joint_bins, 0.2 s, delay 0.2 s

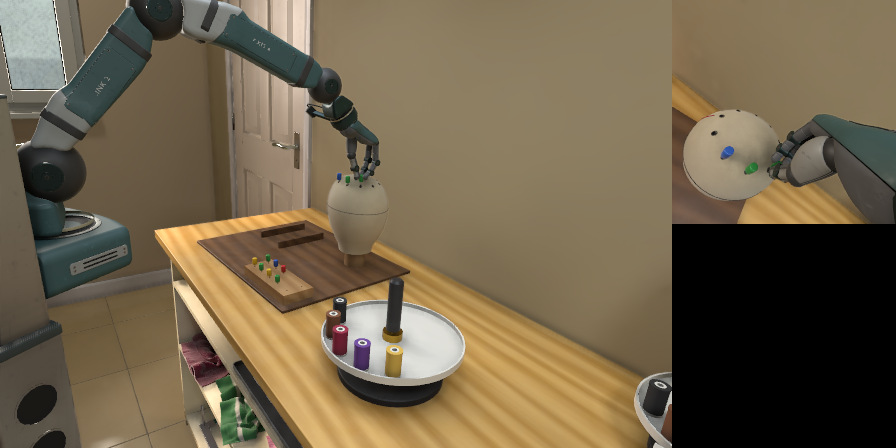R joints 36 30 86 27 0, 594 -370 1076, -1 0 -100, 81 -59 -1, 3, tips 16 38 125, 24 56 125, 6 56 125. Torso joints 647. Camera -417 -800 1308, 85 42 -32, 45 -89 3

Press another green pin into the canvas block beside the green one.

128 129 127 128 128 0 128 128 128 128 128 128 128 128 128 128
